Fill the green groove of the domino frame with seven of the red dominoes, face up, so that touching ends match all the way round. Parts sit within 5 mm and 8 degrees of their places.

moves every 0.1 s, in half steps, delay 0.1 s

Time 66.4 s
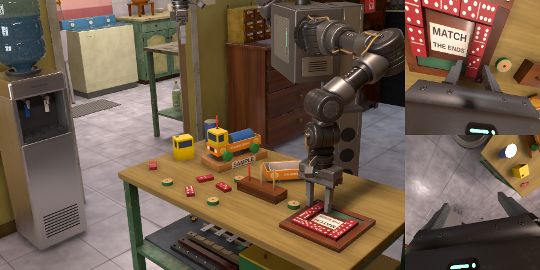C520 R476571728500600500510500401110e530482769 L572662538499600500431500573046e620559559

hold
L499486501
L494472500
L476464499500502500500
L451462502501506499500
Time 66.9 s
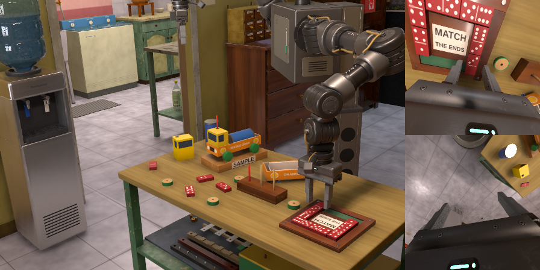C520 R476571728500600500510500401110e530482769 L572658538499600500431500573046e621558559

L422468505500508497500
L402478508499510499500
L393488515500512500500
L393490520500510500500
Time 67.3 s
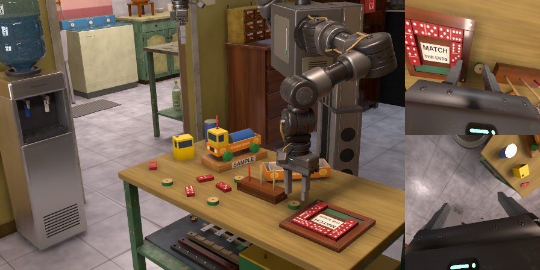C520 R475571728500600500510500401110e530482769 L554652539500600500436500577046e610560557

L396492529500510500500
L398494537500512500500
L401496549500512500500e414506505
L406498556500510500500
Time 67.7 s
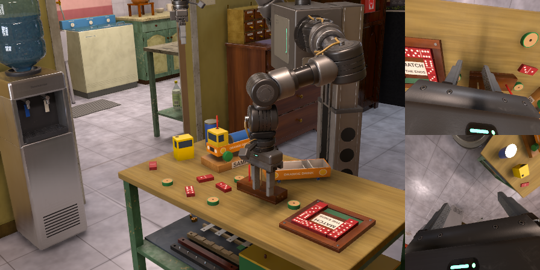C520 R476571728500600500510500401110e530482769 L535651545500600500442500581046e590564556

L411498564500510500500
L420500573500512500500
L428502581499512501500e429492517
L435502588500510500500e428482522
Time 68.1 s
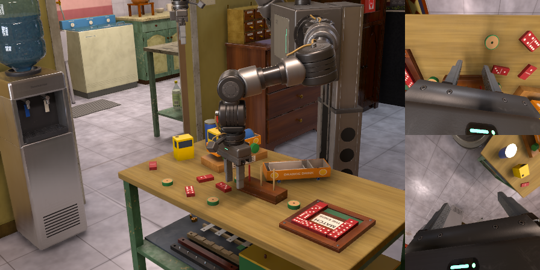C520 R475571728500600500510500401110e530482769 L513651560500600500450500587046e573565559

L445502592500510500500e432482523
L451504598500512500500e432490526
L460506601500512500500e441496529
L465510601501510501500
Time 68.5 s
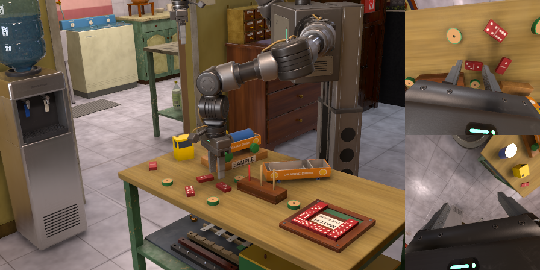C520 R475570728500600500510500401110e530482769 L502652580500600499457501590046e558562564

L477516592501510501500
L482518581500508500500
L488520555500506500500
L493522533
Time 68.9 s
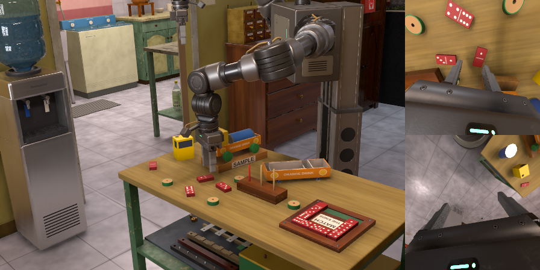C520 R476571728500600500510500401110e530481769 L497655599500600499463501593046e546564570

L499518513
L500510503
L501504499
hold
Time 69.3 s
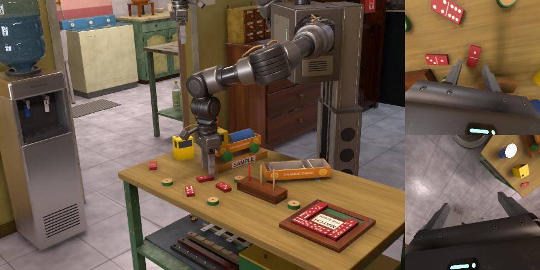C520 R475571728500600500510500401110e530481769 L496658602500600500464500593046e543566572

L500500500
L500500500500502500500
hold
hold
L500510500
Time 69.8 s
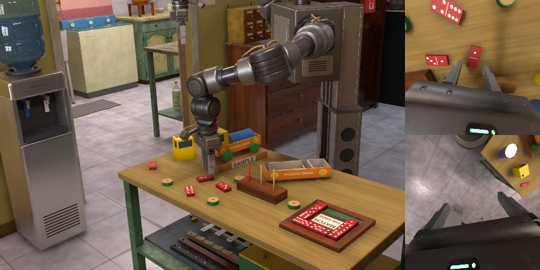C520 R475571728500600500510500401110e530481769 L496658601500600500465500594046e543566572

L501518501
L501524501
L500522500
L500516500
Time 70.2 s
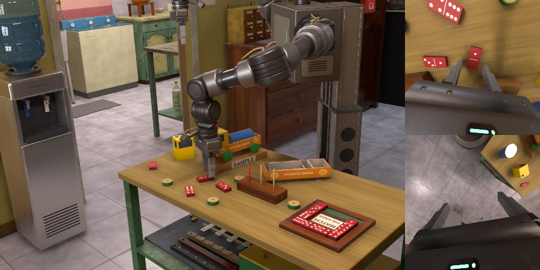C520 R476571728500600500510500401110e530481769 L497662602500600500465500594046e543568572

L500508500
hold
hold
L499500501500500500460
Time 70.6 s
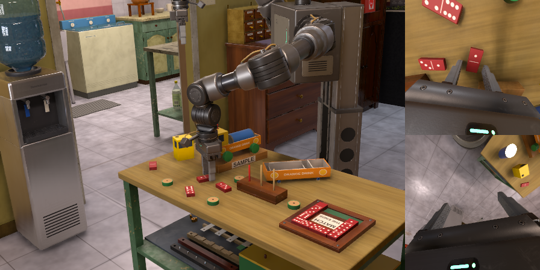C520 R476571728500600500510500401110e530481769 L497664601500600500465500594046e543569573

L499502501500500500460
L500502500500500500460
L500500500500500500460
L500500500500500500472
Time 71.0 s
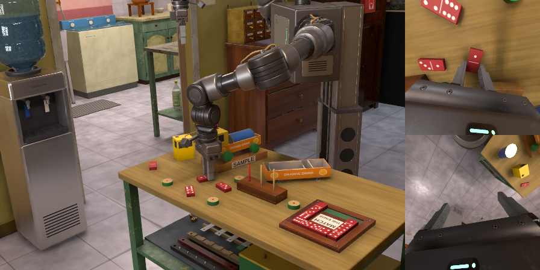C520 R475571728500600500510500401110e530481769 L496664601500600500465500594026e543569573

L501500501
hold
hold
hold
L500486500
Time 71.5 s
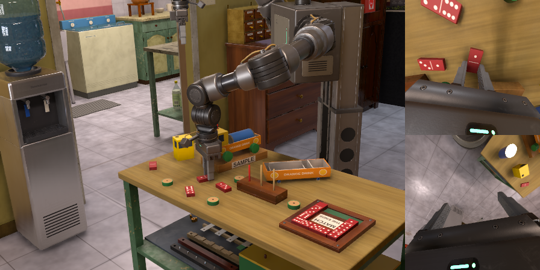C520 R476571728500600500510500401110e530481769 L497664602500600500465500594025e543569573

L501472496500498500500
L504462482500490500500
L508460463500480500500
L514466438500470500500
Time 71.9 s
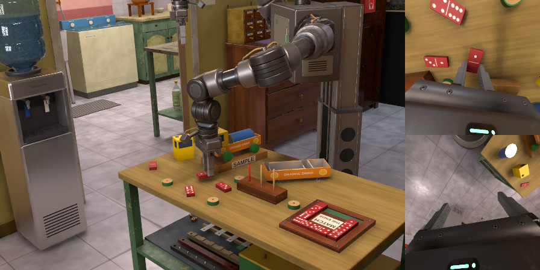C520 R475571728500600500510500401110e530481769 L497660600500600500462500592025e544567571

L518474419500464500500e547480473
L525480412500460500500
L528484412500460500500
L532488414500462500500
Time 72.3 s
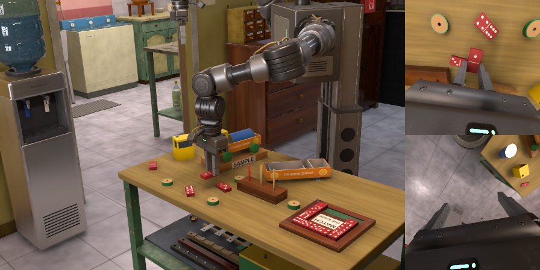C520 R476571728500600500510500401110e530482769 L500654587500600500443500582025e554563566

L536490412500462500500
L540490416500462500500
L546492419500462500500
L550494423499462499500
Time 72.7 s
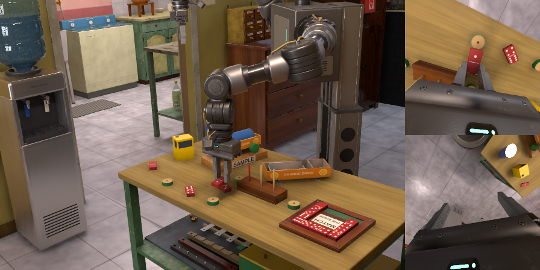C520 R475571728500600500510500401110e530482769 L508651566500600501420500560025e565563561

L553494426499462499500
L559494429500460500500
L566496433500462500500
L572498439497462500500
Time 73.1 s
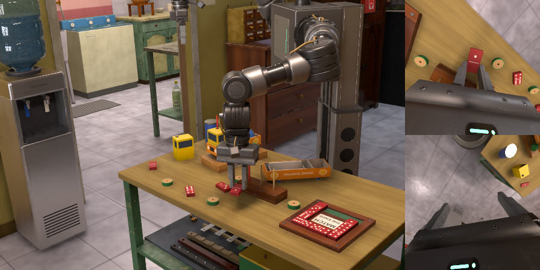C520 R475571728500600500510500401110e530482769 L520650550500600501406500534025e576563558

L575498444497462500500
L577498450500462500500
L582498454500462500500
L583498461500462500500
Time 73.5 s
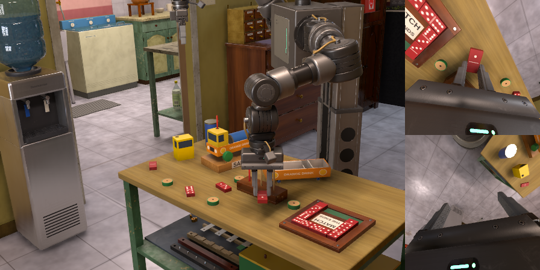C520 R476571728500600500510500401110e530482769 L536650537500600500400500506025e590563556

L586498467500462500500
L589498473500462500500
L590500477500462500500
L592502481500462500500
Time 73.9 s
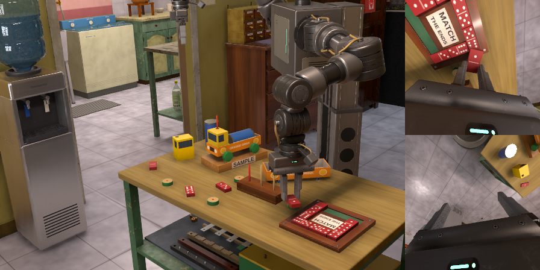C520 R476571728500600500510500401110e530482769 L554650530500600500402500478025e605562556

L590504485500462500500
Re499500499 L592506490500462500500e567482515
L592510495500462500500e564478518
L582514499500466500500e554480517
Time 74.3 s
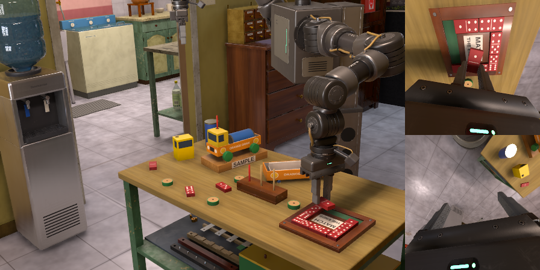C520 R476571728500600500510500401110e530482769 L571650526500600500411500454025e620560559

L568518500500470500500e545492514
L545522500500478500500
L524524501501486499500
L508518500
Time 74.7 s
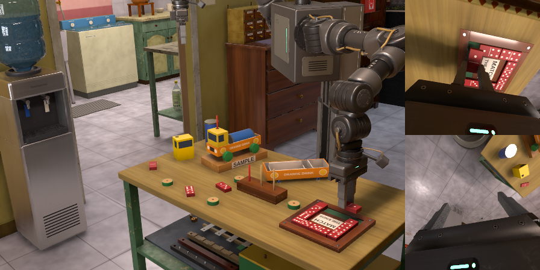C520 R476570728500600500510500401110e530481769 L588654526499600500426499433025e629557562

L500510500
hold
L501500501
hold
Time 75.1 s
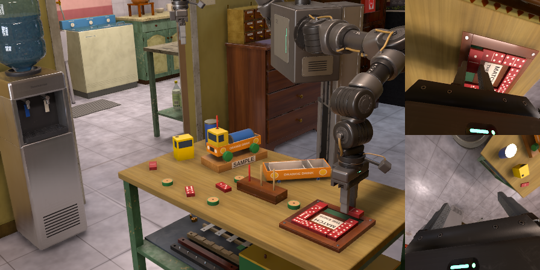C520 R475571728500600500510500401110e530481769 L589657526500600500428500431025e629558562

hold
hold
L500508500
L500514500
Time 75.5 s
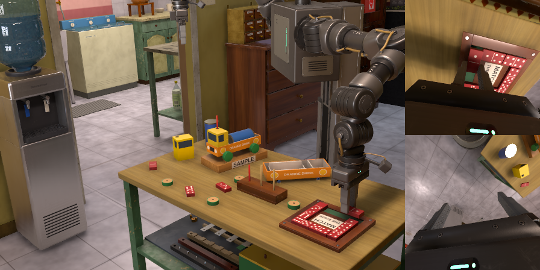C520 R476571728500600500510500401110e530481769 L589657526500600500427500431025e629558562

L499514499
L499510499
L499508499
L500508500
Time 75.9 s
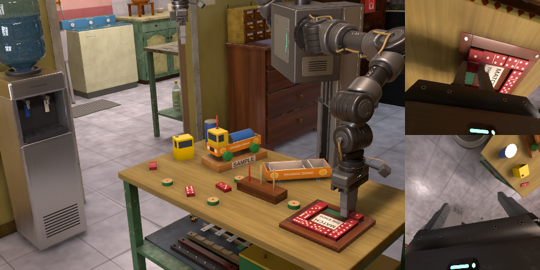C520 R476571728500600500510500401110e530481769 L589660526500600500427500431025e627559561

L500508500
L500506500
hold
hold
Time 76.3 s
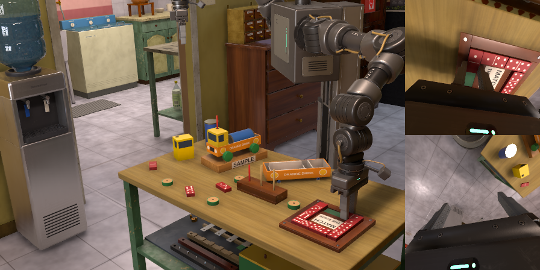C520 R476571728500600500510500401110e530481769 L589662525500600500427500431025e626559561

hold
L500500500499500501521
hold
L501500501
hold
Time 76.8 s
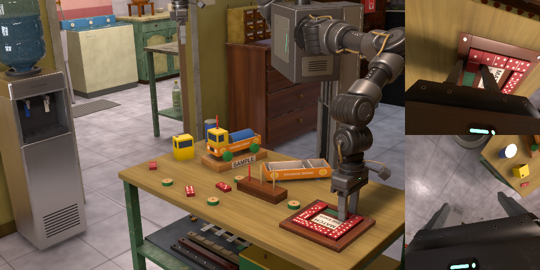C520 R476571728500600500510500401110e530481769 L589662525500600500427500431046e627559561

hold
hold
L500486500
L496472501
L476464507500502500500
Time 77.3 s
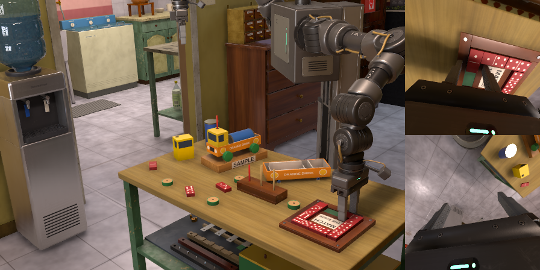C520 R476571728500600500510500401110e530481769 L589661525500600500428500431046e627559561

L451466516500506500500
L421472523500510500500
L404480529501510499500e448514482
L396488535501510499500
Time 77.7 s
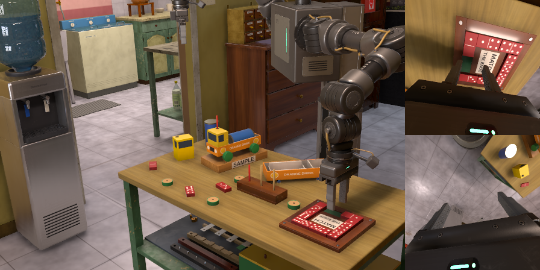C520 R476570728500600500510500401110e530481769 L582655528499600500426499433046e624558560

L396490537500510500500
L400492542500512500500
L400494544500512500500
L400496544500512500500
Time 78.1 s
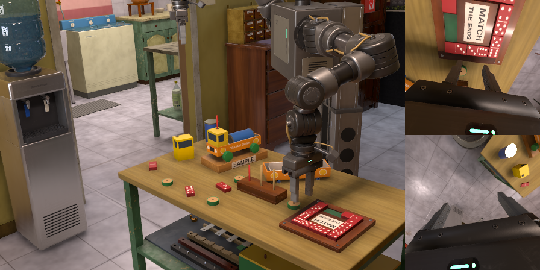C520 R475571728500600500510500401110e531482769 L560652535500600500421500439046e610561557

L401496546500510500500
L400496550500510500500
L404498552500512500500
L406498556500512500500e411504508
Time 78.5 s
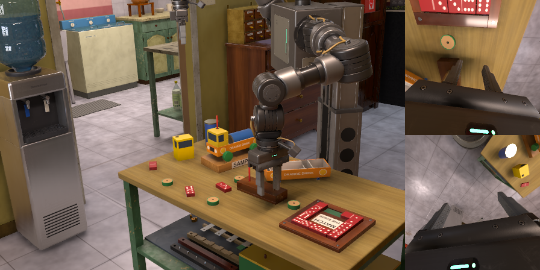C520 R476571728500600500510500401110e531482769 L539651545500600500416500446046e592563556

L407498557500510500500
L407496560500510500500
L410500563500512500500e410496523
L410500566501512501500e408480527
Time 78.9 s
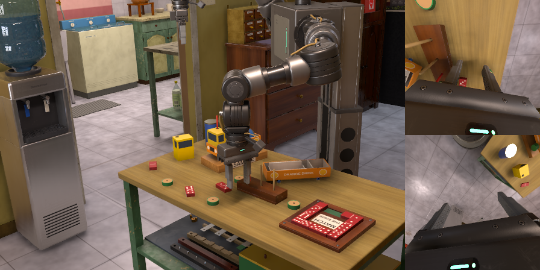C520 R476571728500600500510500401110e530482769 L518651557500600500412500453046e573565559

L413498566499512501500e408474533
Re501500501 L417498567499510501500e411476539
L417500573500510500500e410480546
L420500573500512500500
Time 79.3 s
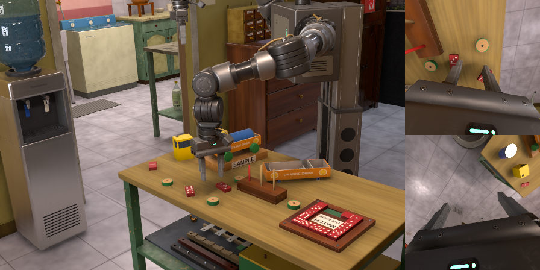C520 R476571728500600500510500401110e530482769 L499651571500600500408500461046e553560566

L420500575500512500500
L423502578501510501500
L424502580501510501500
L428502581500512500500
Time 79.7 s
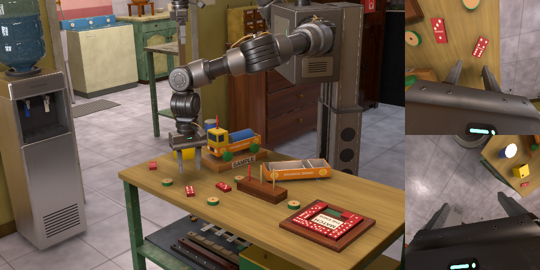C520 R475571728500600500510500401110e531482769 L480651589500600500405500470046e535560578

L428502584500512500500
L430504585499512501500
L433506585499510501500
L435508588500510500500e438508597
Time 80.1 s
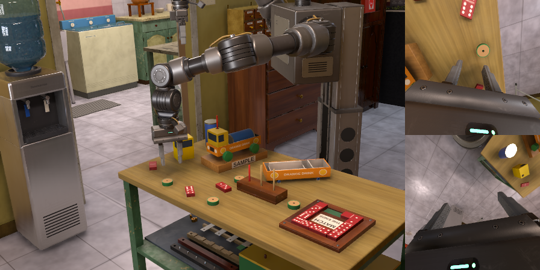C520 R475571728500600500510500401110e531482769 L466652604500600500403500477046e520561594

L438510588500512500500e443510604
L445512581501510501500e453510596
L454516570501508501500e468518589
L469518545499506501500
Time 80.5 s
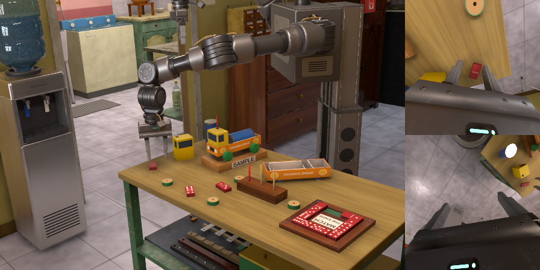C520 R475571728500600500510500401110e530482769 L451654625500600500401501486046e508564616

L482520527499504501500
L493516510
L499510501
L500504500
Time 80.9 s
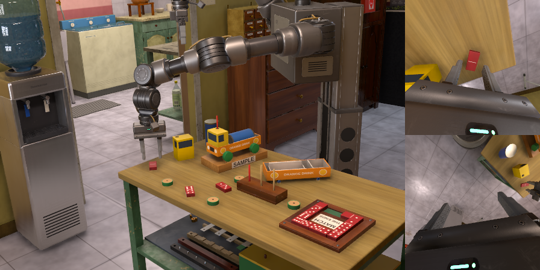C520 R475571728500600500510500401110e531482769 L447658632500600500401500488046e505568626

hold
hold
hold
hold
L500508500
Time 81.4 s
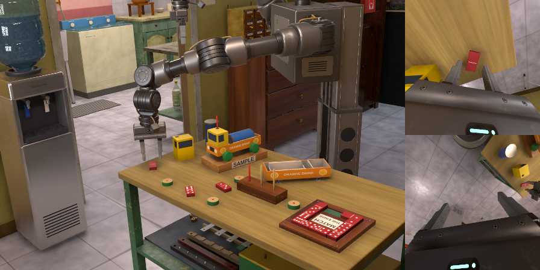C520 R475571728500600500510500401110e531482769 L447659632500600500401500488046e505568626

L500518500
L500524500500502500500
L500524500
L500516500
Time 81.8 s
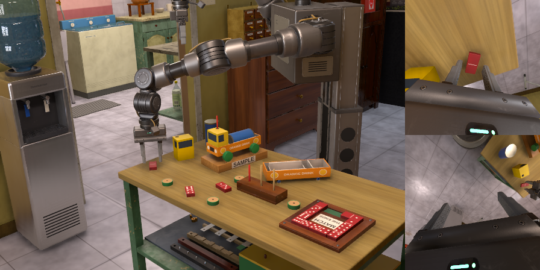C520 R476571728500600500510500401110e531482769 L447662632500600500401500489046e504570628

L500508500500500500460
L501504501500500500460
L503504500500500500460
hold
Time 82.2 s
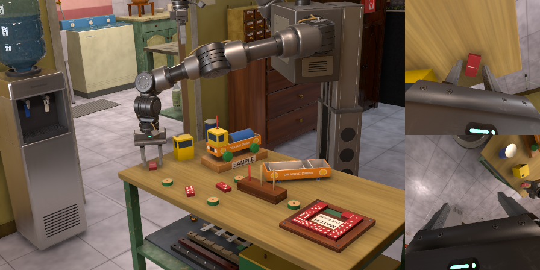C520 R475571728500600500510500401110e531482769 L447664632500600500401500489046e504572629

hold
L500500500500500500461
hold
hold
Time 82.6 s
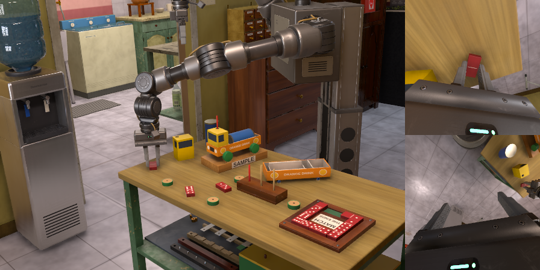C520 R475571728500600500510500401110e531482769 L447664632500600500401500489025e505572629

hold
hold
L500486500
L501472496500498500500
L513460479500496500500
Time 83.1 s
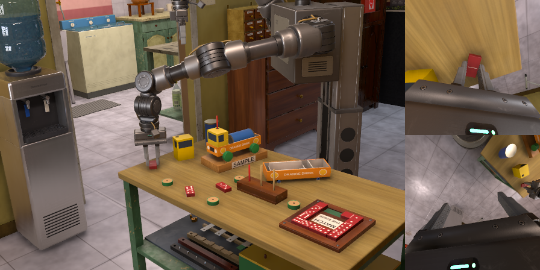C520 R475571728500600500510500401110e531482769 L447663632500600500401500489025e505572628

L527458459500494500500
L545464435501490499500
L559474418501488499500
L565482412500488500500
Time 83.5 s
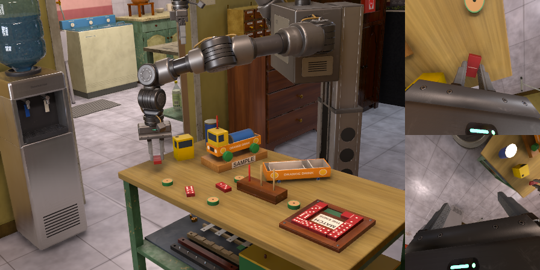C520 R475571728500600500510500401110e530482769 L454655621500600500401500483025e509565614

L567484412500488500500
L570488415500488500500
L573490418501488499500e570486418
L576492418501488499500e572488422
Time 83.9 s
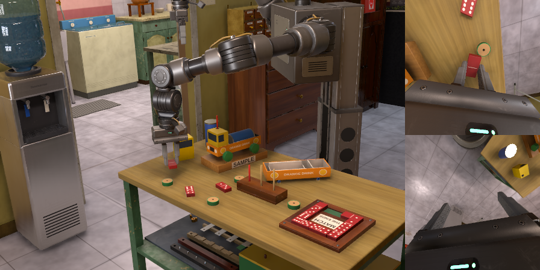C520 R475571728500600500510500401110e530482769 L468652603499600500403499475025e522562592

L577494419500488500500e573490426
Re500498497 L579494420500488500500
L580496425499490499500
L583496427499490499500e582496446
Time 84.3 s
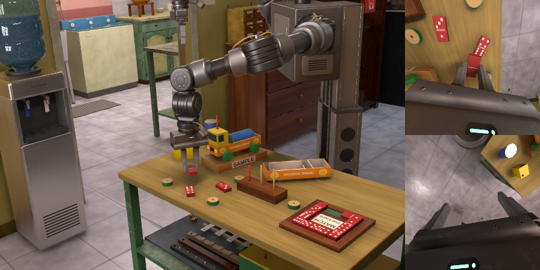C520 R476571728500600500510500401110e530481769 L485651585499600500406500466025e538560575

L584494429500488500500e586488450
L587496432501488499500
L589498433501488499500
L589498436500488500500
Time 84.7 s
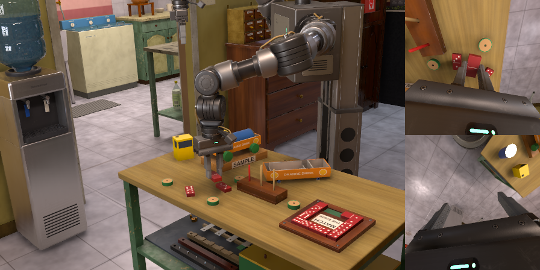C520 R476571728500600500510500401110e530481769 L503650570500600500409500459025e557559564

L592498439500488500500
L593498443500488500500
L594498444499488499500
L599498446499488499500
